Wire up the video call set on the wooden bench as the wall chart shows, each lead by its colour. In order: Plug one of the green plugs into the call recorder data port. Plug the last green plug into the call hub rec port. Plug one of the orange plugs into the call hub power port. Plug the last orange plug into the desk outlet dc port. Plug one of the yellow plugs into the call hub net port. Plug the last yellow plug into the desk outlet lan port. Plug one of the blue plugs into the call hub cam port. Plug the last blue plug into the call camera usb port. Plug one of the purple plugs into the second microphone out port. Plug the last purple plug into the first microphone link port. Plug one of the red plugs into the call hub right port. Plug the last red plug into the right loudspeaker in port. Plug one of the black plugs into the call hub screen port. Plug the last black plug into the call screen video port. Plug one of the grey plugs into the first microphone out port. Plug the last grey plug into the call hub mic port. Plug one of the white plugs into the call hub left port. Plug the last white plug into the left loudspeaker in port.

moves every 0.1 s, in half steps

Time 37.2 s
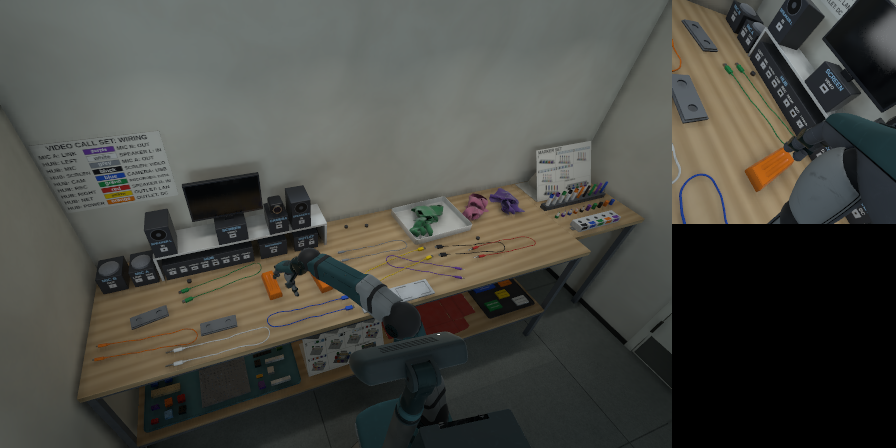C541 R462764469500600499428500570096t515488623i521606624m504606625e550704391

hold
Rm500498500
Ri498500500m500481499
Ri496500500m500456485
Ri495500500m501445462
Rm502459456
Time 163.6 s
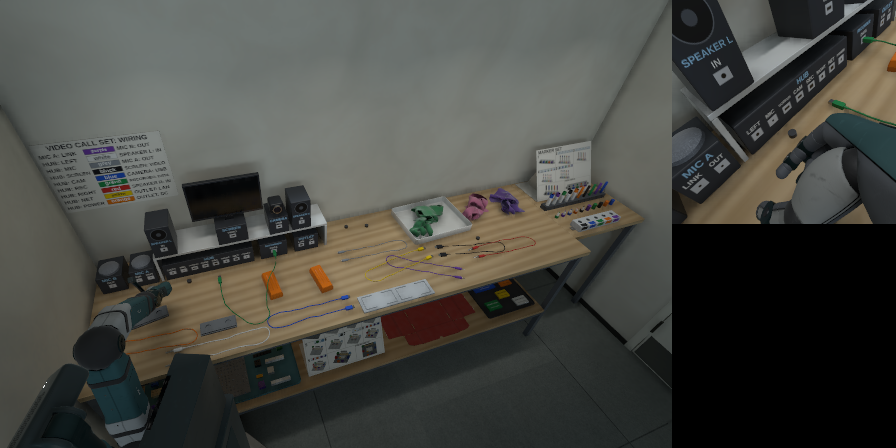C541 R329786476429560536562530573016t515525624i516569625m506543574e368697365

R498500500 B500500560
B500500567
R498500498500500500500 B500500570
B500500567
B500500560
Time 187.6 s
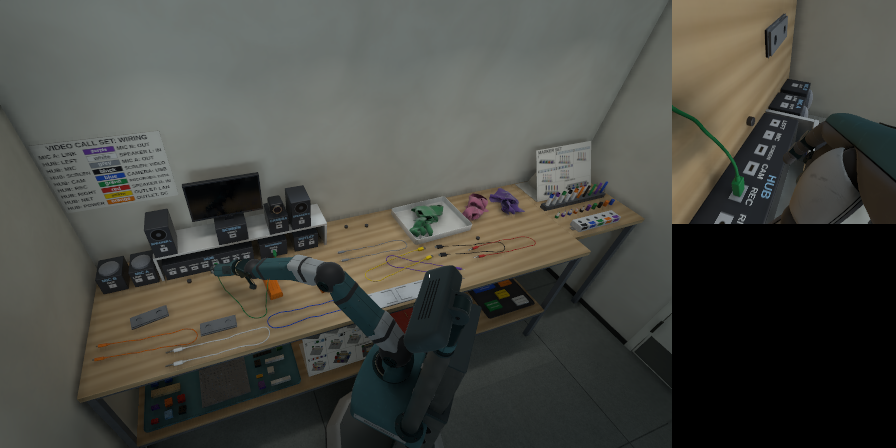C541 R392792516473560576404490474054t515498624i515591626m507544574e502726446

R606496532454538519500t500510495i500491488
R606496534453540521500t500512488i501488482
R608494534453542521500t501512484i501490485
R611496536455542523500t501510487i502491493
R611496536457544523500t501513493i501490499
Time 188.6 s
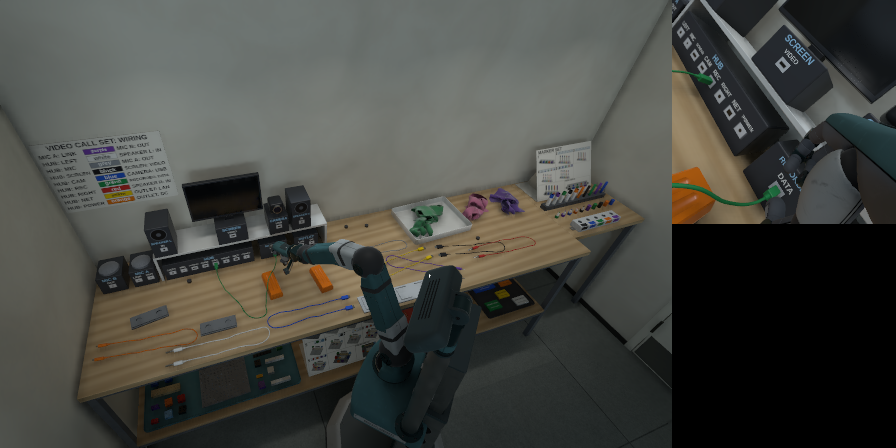C541 R446792530478593530432463563018t517523607i517568608m507544574e531706444

R615496535464552532500t500500499i500498499
R612496533466552531500t501504499i501495498m500500499
R610498534467552533500t500501499i500499499m499500500
R610498534469552533500t500504499i500498499m500500499
R612498533471554533500t500500501i499503501m500500501
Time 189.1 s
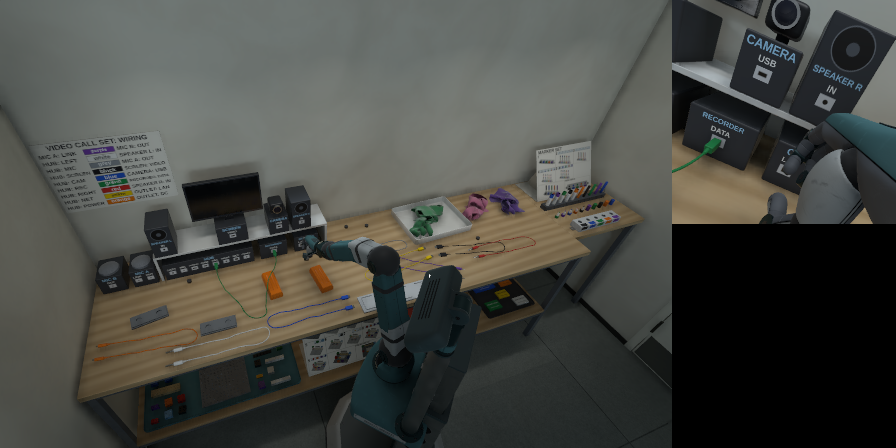C541 R473791537460590516480474595013t517526606i518565607m506544573e542701442

R612496532473554534500
R610498532475554536500
R606498530477552534500i500501500
R595498528480546531500
R561498517489530518500
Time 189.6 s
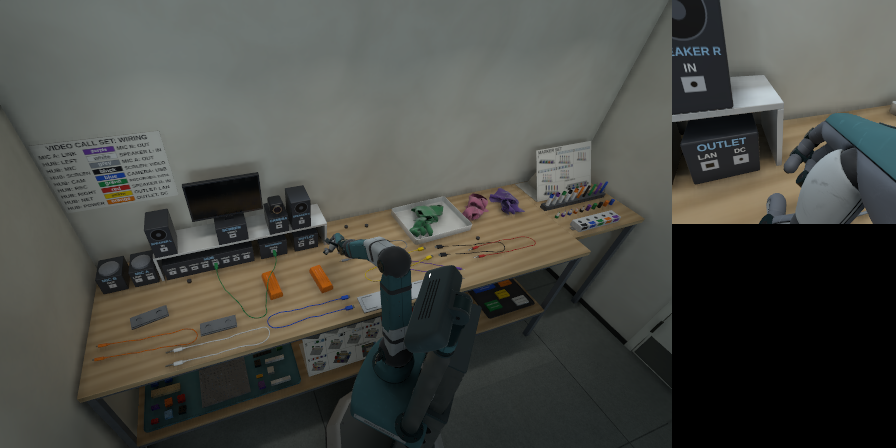C541 R500789545440577522533500594015t517526607i517568607m506544574e550699439

R528500508
R509500505500502500500
hold
hold
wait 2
B500500502
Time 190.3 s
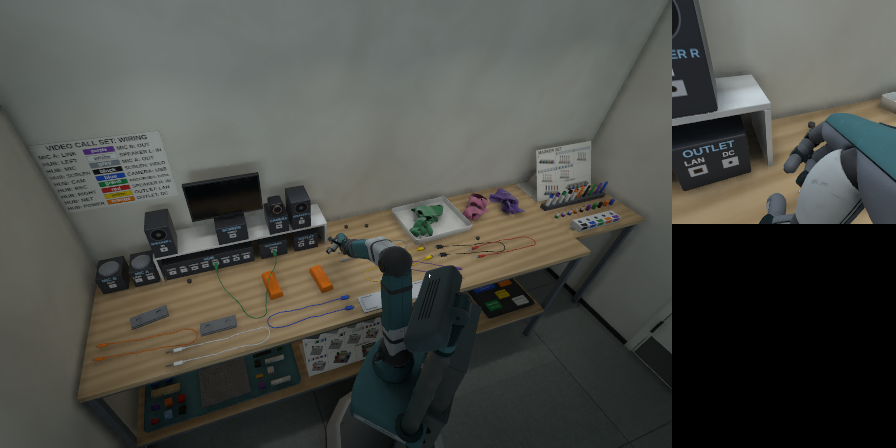C541 R502789545440576522535501594015t517526607i517568607m506544574e551699439

B500500510
B500500522
R498500498 B500500535
B500500546
B500500555
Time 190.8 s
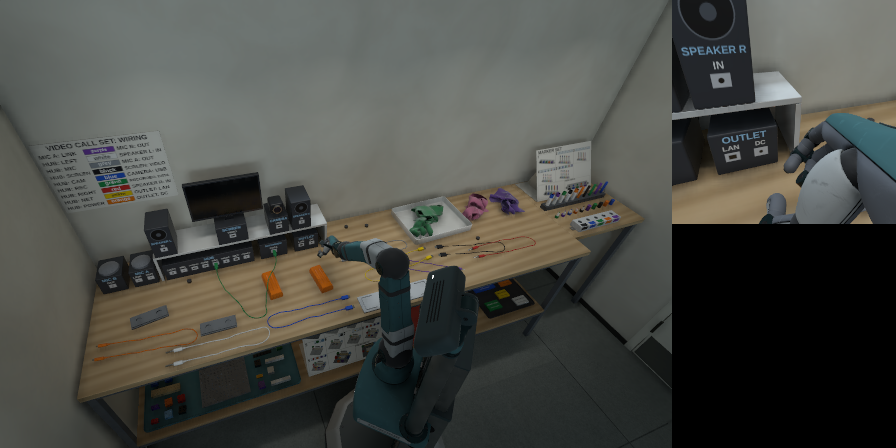C541 R489789538438576517526501596015t517526607i517568607m506544574e548699437

R500500500 B500500563
R498500498 B500500569
B500500575
B500500579
B500500581
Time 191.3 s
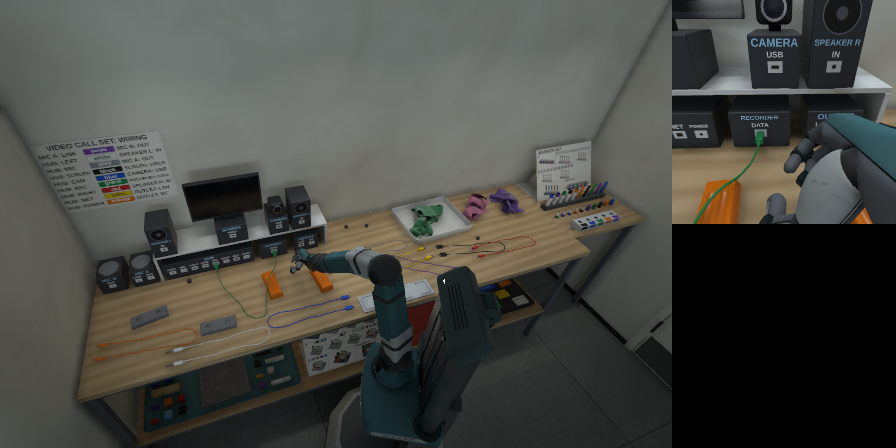C541 R462789515436576502503501600015t517526607i517568607m506544574e541699429

B500500580
B500500577
B500500575
B500500570
R500500500 B500500562
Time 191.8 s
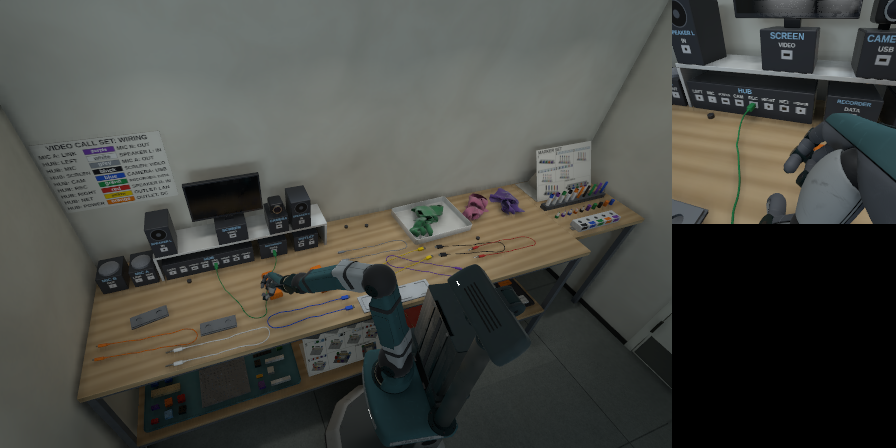C541 R434789476438576482473501596015t517526607i517568607m506544574e536699420

B500500552
B500500543
R500500500 B500500533
B500500521
R500500502 B500500509
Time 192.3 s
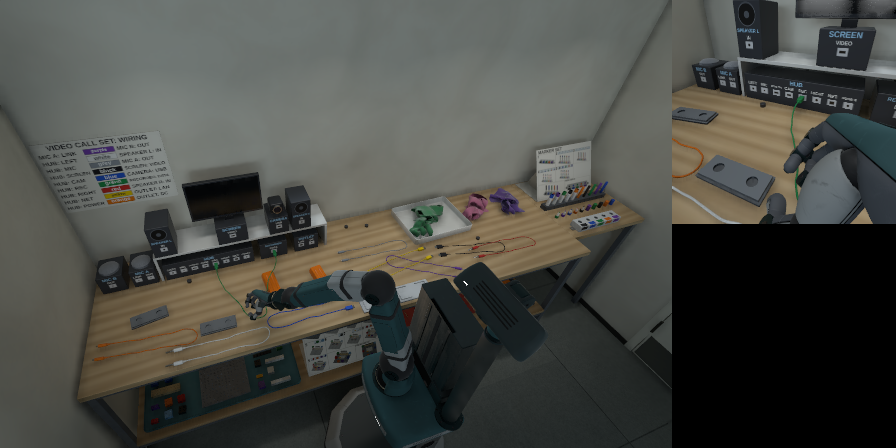C541 R426789455441576473459501591015t517526607i517568607m506544574e535699414

R500500502 B504500502
B511500499
B520500499
B528500500
B536500501
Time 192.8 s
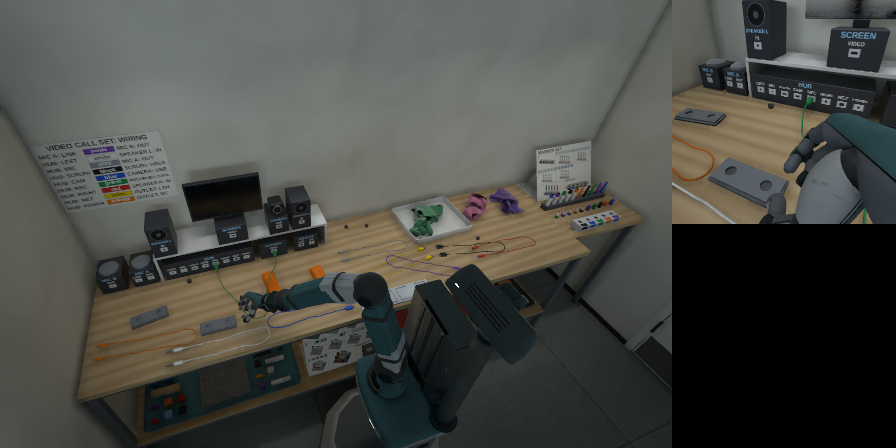C541 R418789453441576473459500591015t517526607i517568607m506544574e528699412

B544500501
B551500500
B556500500
B561500501
B566500501
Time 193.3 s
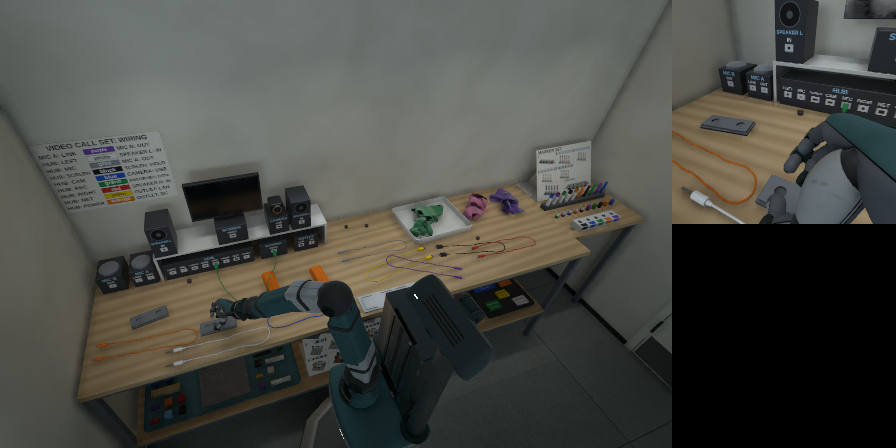C541 R396789445441576473459500591015t517526607i517568607m506544574e502699403

B569500501
B571500501
B572500501
B572500501
B572500501
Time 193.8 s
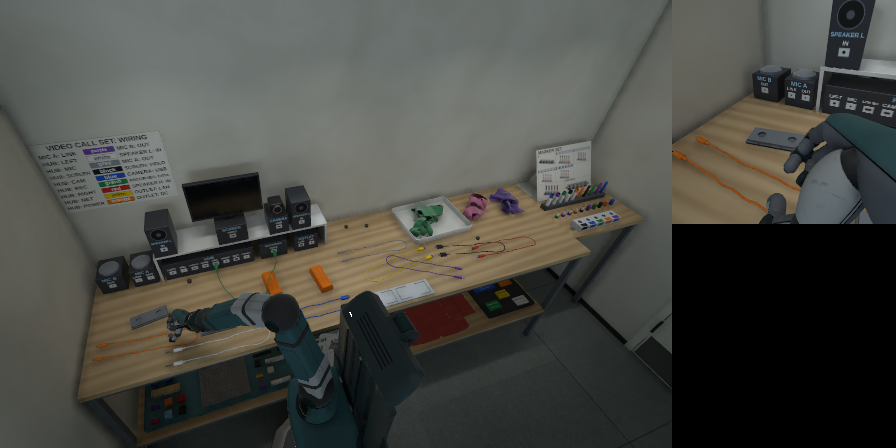C541 R360789433442576473458500591015t517526607i517568607m506544574e466699391

B569500501
B565500501
B561500501
B557500501
B551500501
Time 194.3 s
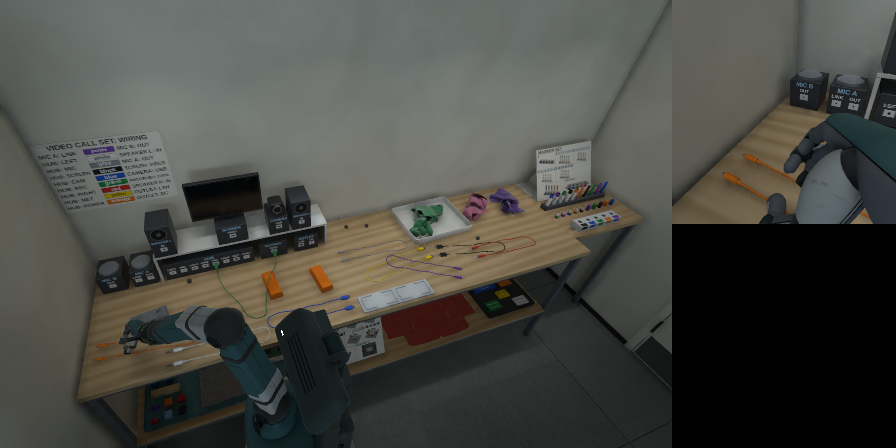C541 R324789420442577473458500591015t517526607i517568607m506544574e434699380

B543500501
B535500500
B528500500
B520500500
B511500500
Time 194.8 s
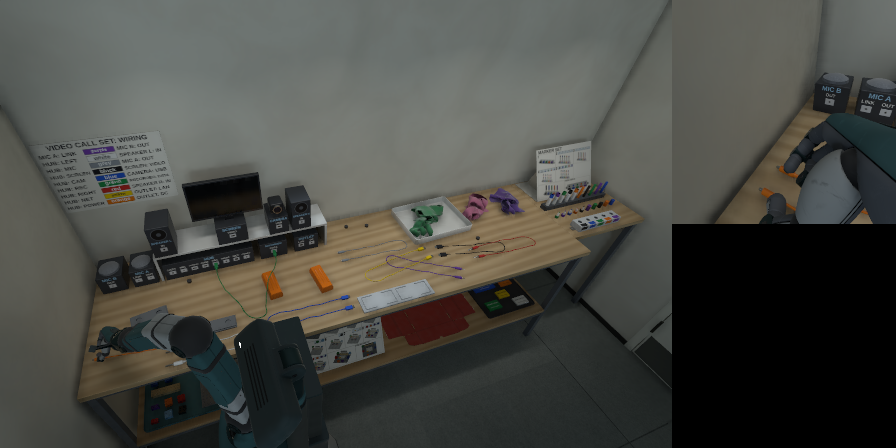C541 R307790414442577473458501591015t517526607i517568607m506544574e417699374

hold
hold
hold
hold
hold
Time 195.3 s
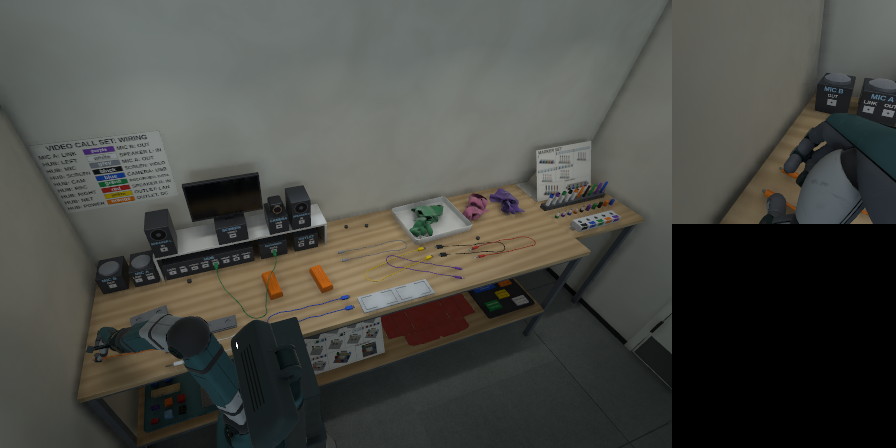C541 R306789414442576472458500591015t517526607i517568607m506544574e416699374

R505520521500504500500
R511542543500508500500
R515562560500512500500
R516570564502512500500
R513568547502508500500
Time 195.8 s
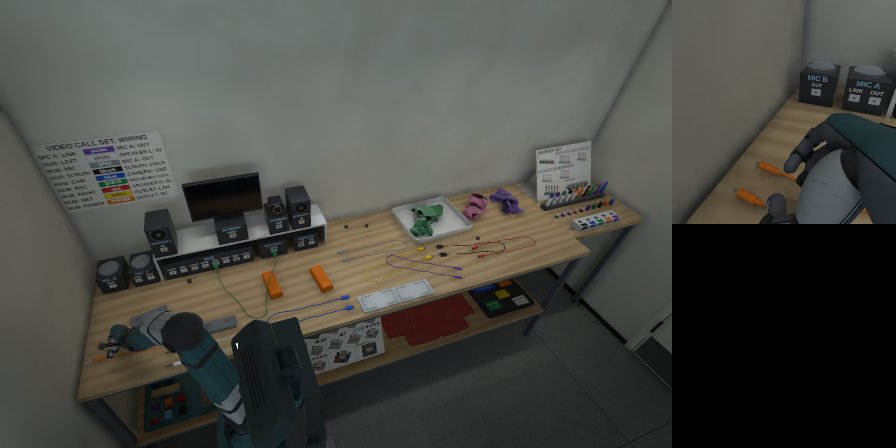C541 R309801425440577477465500594015t517526607i517568607m506544574e409703380

R508556523500504500500
R505532509
R503512506
hold
hold
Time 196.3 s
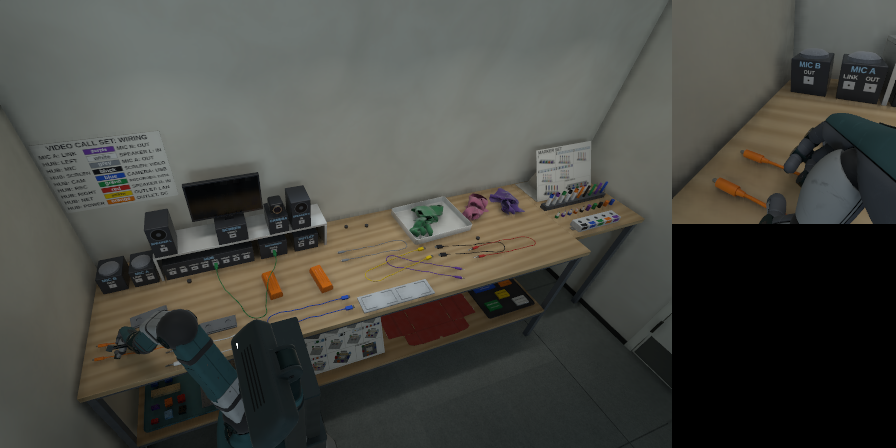C541 R310809428440577478466500594015t517526607i517568607m506544574e405705384

R475508494500496500500
R449518485500492500500
R432526480500490500500
R432526480500492502500
R451526485500494502500
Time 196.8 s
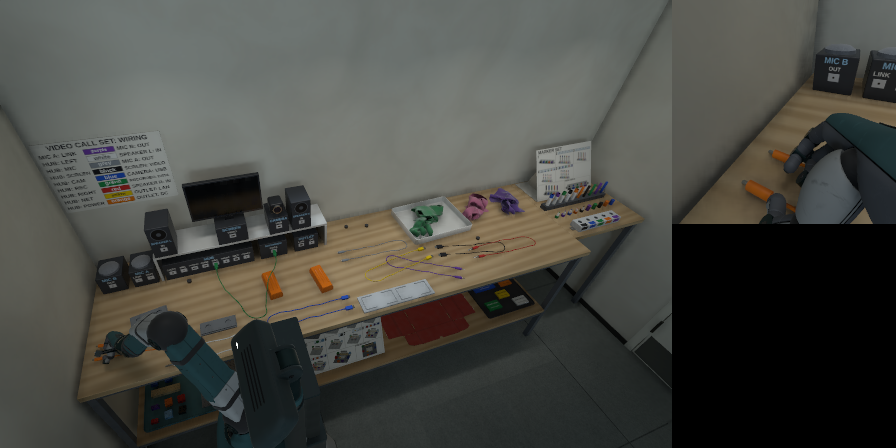C541 R297813424441577475461500592015t517526607i517568607m506544574e396711385

R472526492
R489526496
R498526498500500500500
R500516500
R500506500
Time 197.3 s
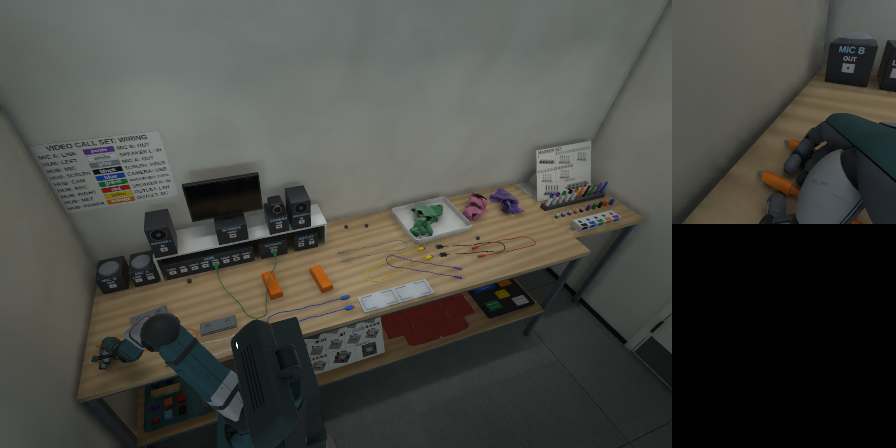C541 R294820423441577474459500591015t517526607i517568607m506544574e390715387

hold
hold
R502502500t501505500i501495501
hold
R500502500i500495500
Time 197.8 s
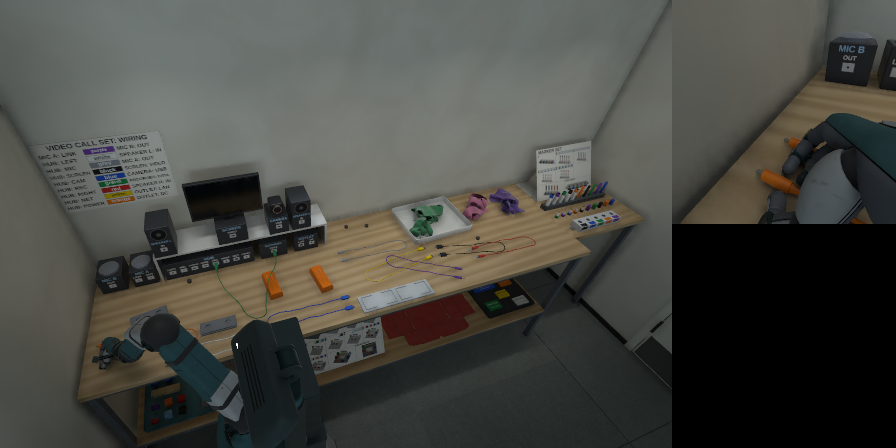C541 R294820423441576474459500591010t518529607i518564608m506544574e390715387

Ri500494500
Rt500501500
Rt500502500i501495500
Rt500503500i501494500
Rt500504500
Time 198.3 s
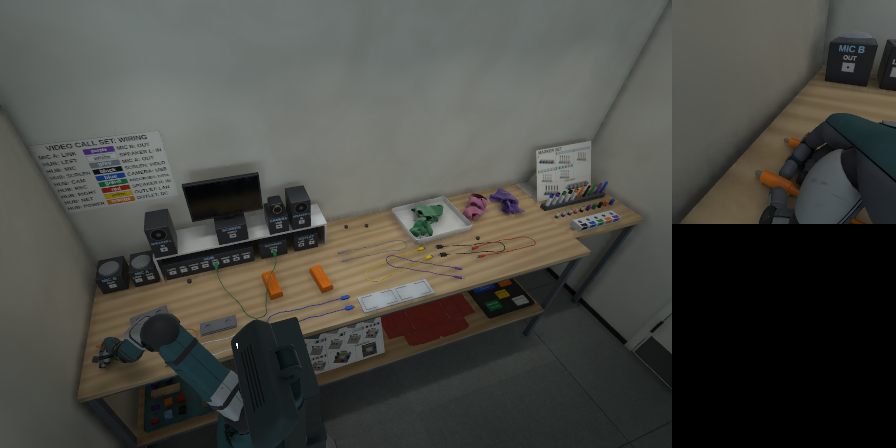C541 R294820423441576474459500591004t518532607i518558608m506544574e390715387

Rt500500499i500499499
Rt500503497i501496497m500500498
R500498500t500506496i501494495m500500497
R500480500t500504498i500496498m500500497
R500460500i500496497m500500497
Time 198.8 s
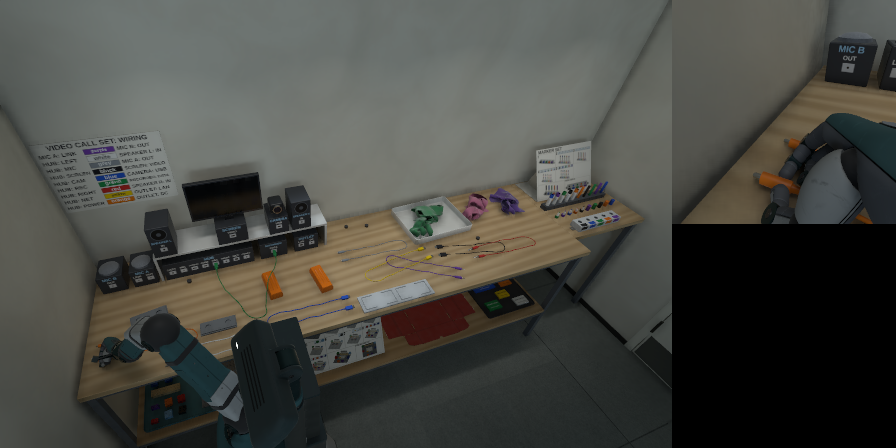C541 R294819423441577474459500591001t518534605i519556608m507544571e391714387

R500452500t500501499i500497498m500500497
R500456500m500500497
R500474500m500500497
Rt500501500m500500497
hold
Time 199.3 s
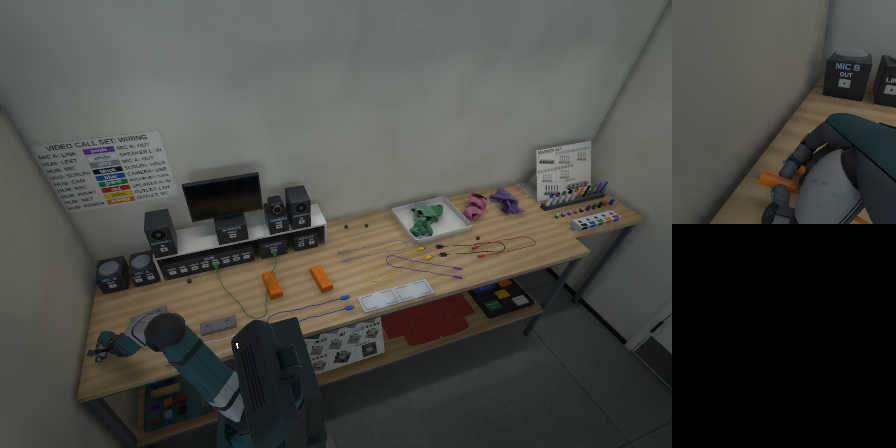C541 R294810423441576474460500591001t518534605i519556608m507544567e396711384

Ri501497498m500500497
hold
R500494502
R507466507498502500500
R514432512496506501500
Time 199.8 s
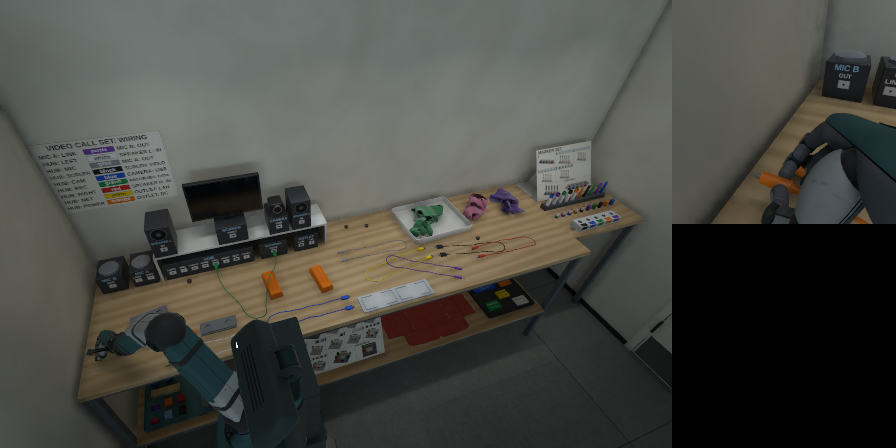C541 R294809424441577474460500592001t518534606i519556608m507544564e397709384

R521408515494508501500t500503499i500495498m500501500
R521398519494510499500
R523394521494510499500
R523394521494510499500t501504498i501495497
R523396519494510499500t501505498i501494497m500500499
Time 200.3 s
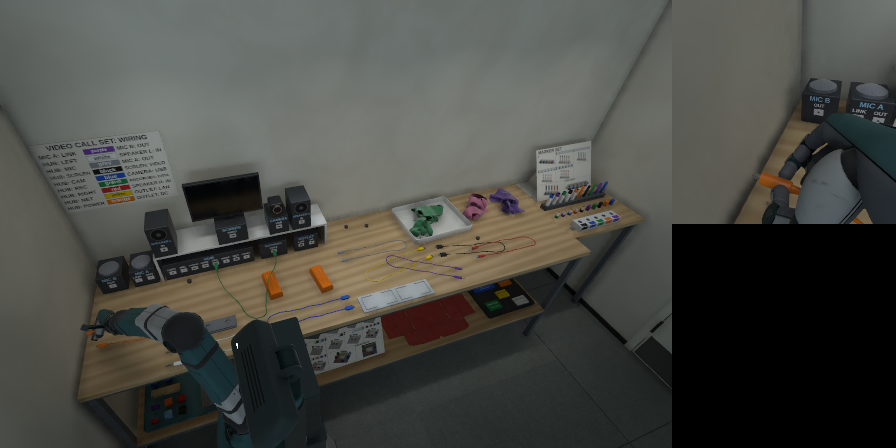C541 R300781429439575475468506595001t517534606i519556608m507545564e412701378

R523396521494510501500t501504498i501495497
R528398526494512501500t501503499i501496498
R535402531492514499500
R544410540490518500500i501495498
R556420548490522502500t501504498i501494497
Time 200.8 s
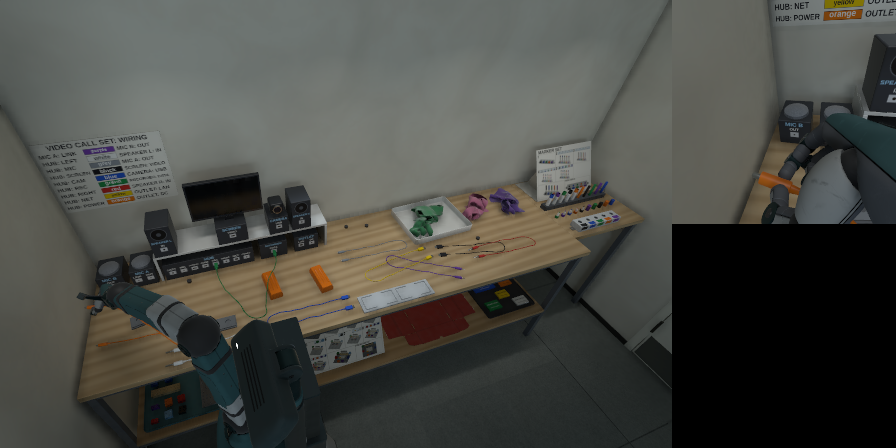C541 R309755436435573478480512597001t518534606i519556608m507545563e424697374

R567438557488526502500t501505498
R572456564488528502500t501506497i501493496
R573474566488528502500t501507497i501492496
R573486566490528502500t501508496i502491495
R575496566490528502500
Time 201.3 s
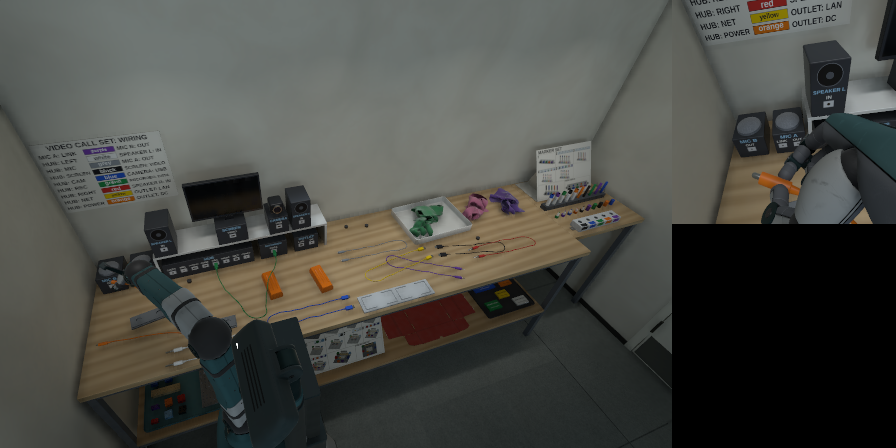C541 R326744452429569487504523597001t518534606i519555608m507545563e431696371

R579500567488530502500t501509496
R582502571488532502500i501490494
R584502574490532503500
R587502578490534503500
R588502576488534504500
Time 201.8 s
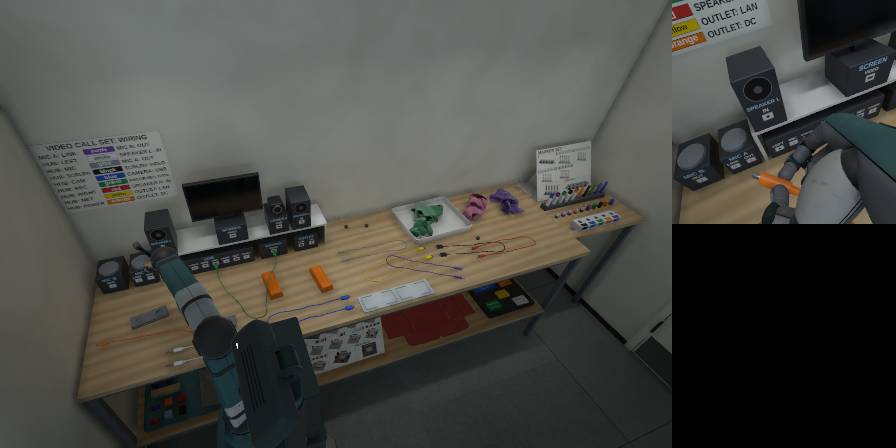C541 R347744470425566501530533589001t518534606i519555608m507545563e433696372

R588502576488534504500
R586502576490532503500
R582502571493530505500
R577504565493528505500
R577508565493528505500
